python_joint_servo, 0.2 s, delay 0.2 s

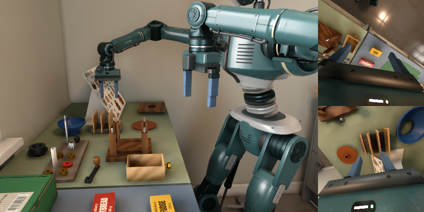R joints 108 56 -123 83 -78 74 -46, 506 -382 174, -1 0 -100, 93 -36 0, 53. L joints 96 49 -82 120 -80 99 -108, 378 174 281, 0 0 -100, 0 100 0, 110. Torso joints 439. Base. Camera 735 728 444, -38 -88 -28, -92 40 0
right.servo_j([1.887, 0.972, -2.149, 1.455, -1.353, 1.292, -0.806])
right.gripper.move(0.053)
left.servo_j([1.674, 0.853, -1.428, 2.089, -1.402, 1.727, -1.886])
left.gripper.move(0.110)
torso.move(0.439)
base.move(0.000, 0.000, 0.000)

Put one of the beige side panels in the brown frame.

right.servo_j([1.777, 0.954, -2.155, 1.430, -1.382, 1.185, -0.802])
right.gripper.move(0.024)
